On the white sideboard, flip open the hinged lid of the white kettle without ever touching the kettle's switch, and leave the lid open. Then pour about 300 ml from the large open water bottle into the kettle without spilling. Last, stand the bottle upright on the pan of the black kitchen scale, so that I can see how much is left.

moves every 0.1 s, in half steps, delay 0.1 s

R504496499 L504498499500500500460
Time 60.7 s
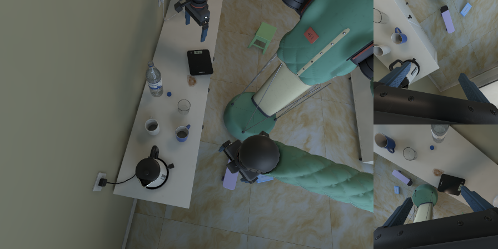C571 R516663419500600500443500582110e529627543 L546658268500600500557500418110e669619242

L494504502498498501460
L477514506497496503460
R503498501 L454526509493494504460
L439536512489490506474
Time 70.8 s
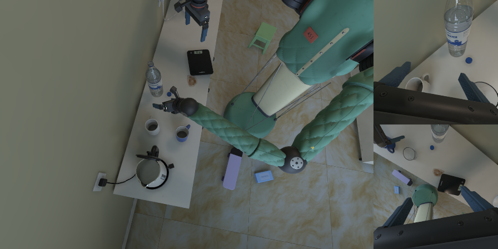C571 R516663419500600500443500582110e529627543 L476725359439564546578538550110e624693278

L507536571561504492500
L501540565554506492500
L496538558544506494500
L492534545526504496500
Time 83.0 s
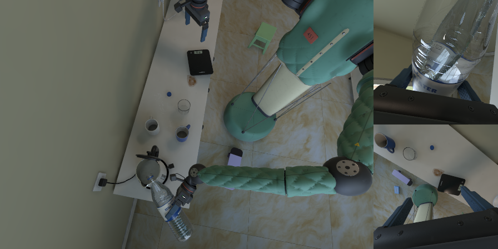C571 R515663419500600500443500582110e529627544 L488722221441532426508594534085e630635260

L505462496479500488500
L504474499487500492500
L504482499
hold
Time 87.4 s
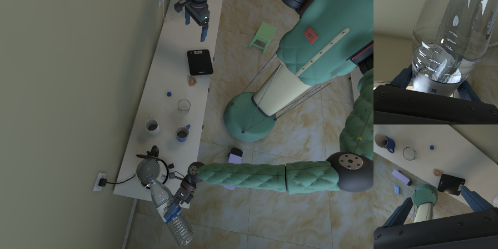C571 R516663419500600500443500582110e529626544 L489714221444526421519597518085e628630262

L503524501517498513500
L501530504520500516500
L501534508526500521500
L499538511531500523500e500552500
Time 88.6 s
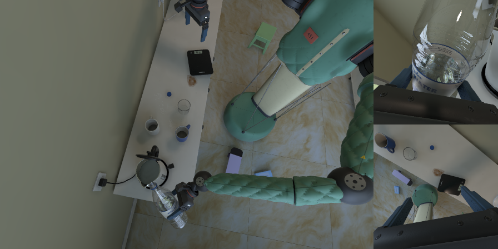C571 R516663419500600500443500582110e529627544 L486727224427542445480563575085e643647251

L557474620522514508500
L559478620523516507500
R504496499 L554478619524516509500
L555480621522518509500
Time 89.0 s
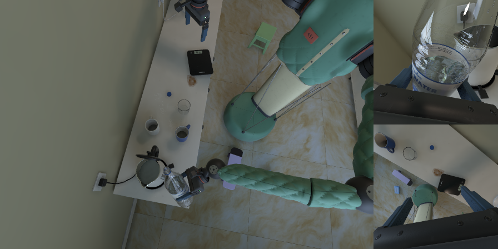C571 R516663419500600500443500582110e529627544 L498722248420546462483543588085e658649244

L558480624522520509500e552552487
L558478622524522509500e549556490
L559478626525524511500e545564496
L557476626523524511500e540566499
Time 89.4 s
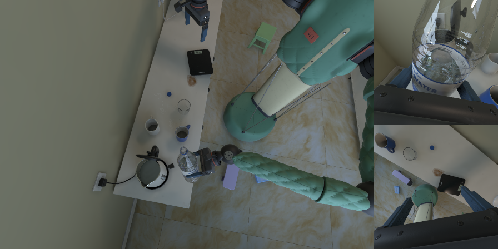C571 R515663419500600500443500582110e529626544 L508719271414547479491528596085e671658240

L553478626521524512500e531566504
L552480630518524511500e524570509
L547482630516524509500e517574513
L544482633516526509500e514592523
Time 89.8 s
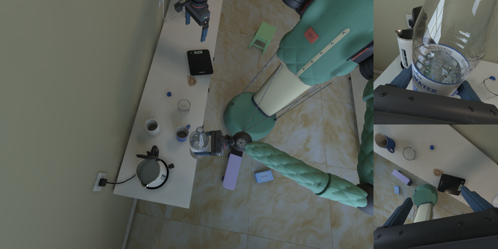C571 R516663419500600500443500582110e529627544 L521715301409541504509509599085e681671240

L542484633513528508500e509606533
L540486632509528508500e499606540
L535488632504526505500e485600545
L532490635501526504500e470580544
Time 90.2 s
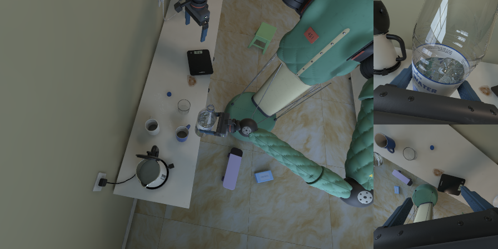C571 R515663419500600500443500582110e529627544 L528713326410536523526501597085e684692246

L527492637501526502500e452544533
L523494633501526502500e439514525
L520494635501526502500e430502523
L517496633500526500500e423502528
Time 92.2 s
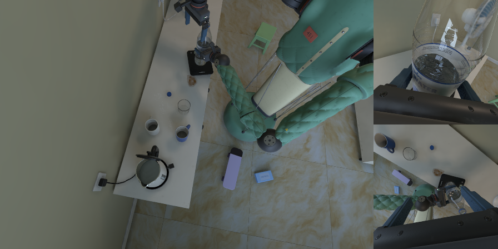C571 R515663419500600500443500582110e528626542 L533730461453535581587500550085e614710303

L504518499e494498506
hold
hold
hold
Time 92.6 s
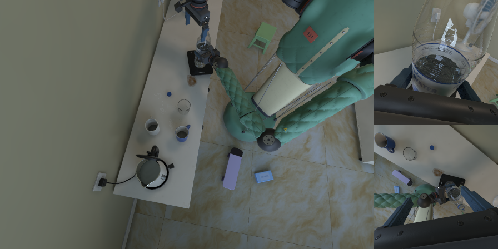C571 R516663419500600500443500582110e528626543 L533737462453535581587500550085e614713304

L504494499503500501500
L503498497
L503502497
L504504499
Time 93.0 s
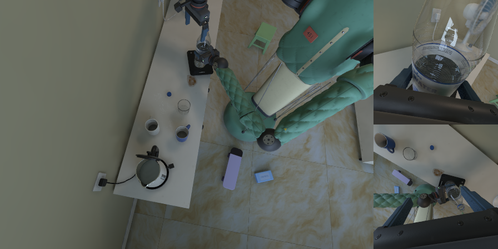C571 R515663419500600500443500582110e528626542 L533738462453534581587500550085e615713304

L504506501
L504506501
L504506499
L504494499
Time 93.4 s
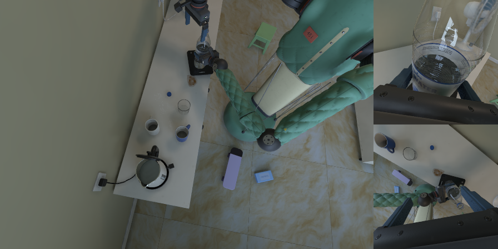C571 R515663419500600500443500582110e528626543 L533740462453534581587500550085e616714305

hold
hold
hold
hold
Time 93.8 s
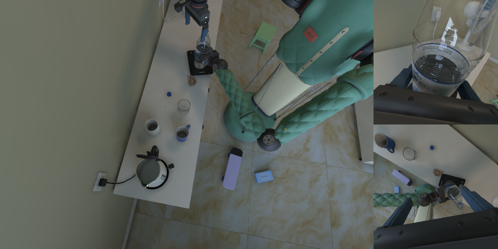C571 R516663419500600500443500582110e528626542 L533740462453534581587500550085e616714305

hold
L504496499500500500525
hold
hold
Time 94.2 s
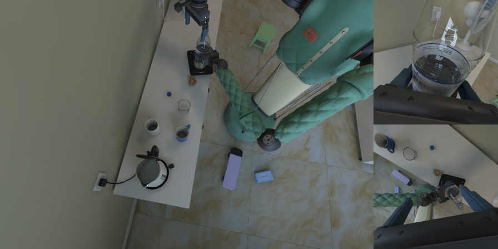C571 R516663419500600500443500582110e528626542 L533740462453534581587500550085e616714305

hold
hold
L508498493
L515496480
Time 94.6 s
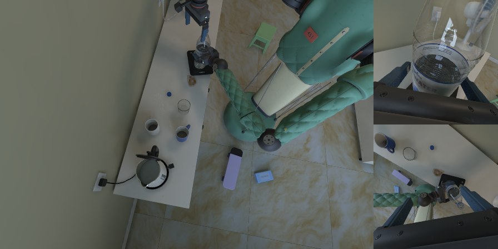C571 R516663419500600500443500582110e528626543 L533740462453534581587500550110e616714305

L524494465
L530492452
L535486442e521472444
L541478434e525462435
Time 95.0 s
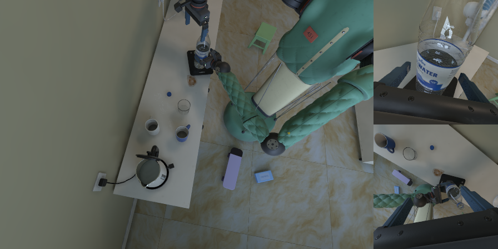C571 R516663419500600500443500582110e528626542 L537739455453534581587500550110e620714298

L543472433e527458434
L542466435e525454437
L535462446
L529464454
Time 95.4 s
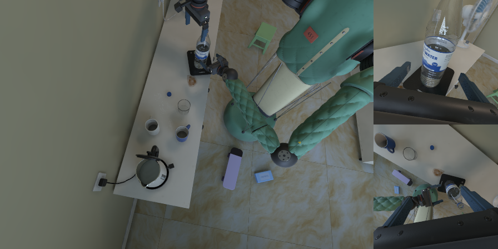C571 R516663419500600500443500582110e528626543 L545734440453534581587500550110e628708284

L522470465
L517478475
L513486487
L506492494
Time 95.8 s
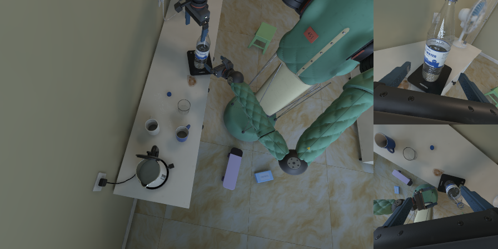C571 R516663419500600500443500582110e528626543 L550728432453534581587500550110e633703276

hold
hold
hold
hold
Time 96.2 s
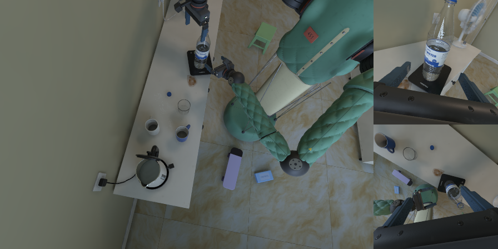C571 R515663419500600500443500582110e528626543 L550727431453534581587500550110e633702275

hold
hold
hold
hold
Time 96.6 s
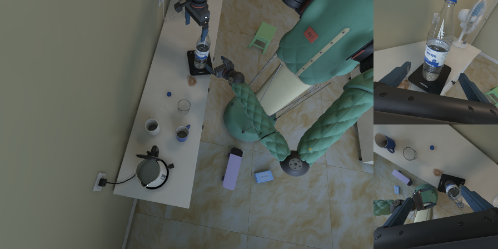C571 R516663419500600500443500582110e528626543 L550727431453534581587500550110e634702275

hold
hold
hold
hold
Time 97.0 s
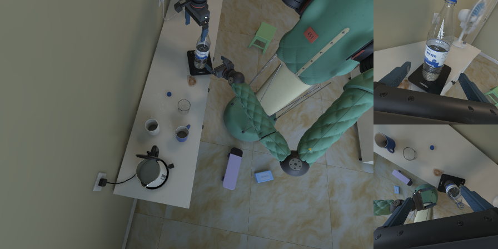C571 R516663419500600500443500582110e528626543 L550727431453534581587500550110e633702275

hold
hold
hold
hold
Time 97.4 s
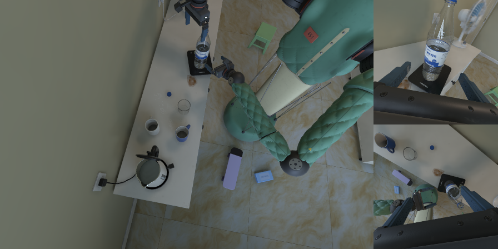C571 R516663419500600500443500582110e528626543 L550727431453534581587500550110e633702275

hold
hold
hold
hold
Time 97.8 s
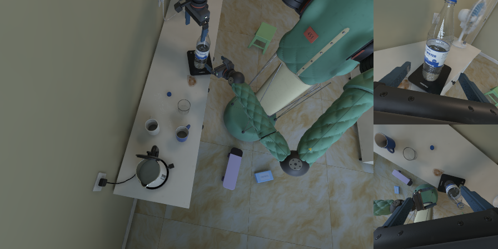C571 R516663419500600500443500582110e528626543 L550727431453534581587500550110e633702275

done
